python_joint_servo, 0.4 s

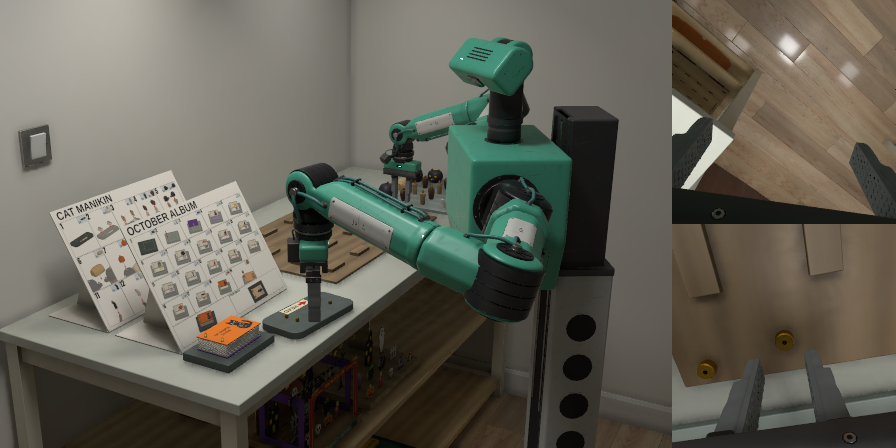R joints 69 118 -94 85 -77 68 -95, 183 -833 64, 1 0 -100, 85 -52 1, 33. L joints 109 77 -92 118 102 -102 42, 457 405 252, 0 0 -100, 0 100 0, 110. Torso joints 582. Base. Camera 453 1839 876, -2 -95 -32, -100 2 0
right.servo_j([1.211, 2.061, -1.639, 1.478, -1.347, 1.194, -1.651])
right.gripper.move(0.033)
left.servo_j([1.899, 1.337, -1.604, 2.056, 1.775, -1.786, 0.740])
left.gripper.move(0.110)
torso.move(0.582)
base.move(0.000, 0.000, 0.000)

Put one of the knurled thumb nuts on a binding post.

right.servo_j([1.209, 2.032, -1.703, 1.474, -1.341, 1.126, -1.641])
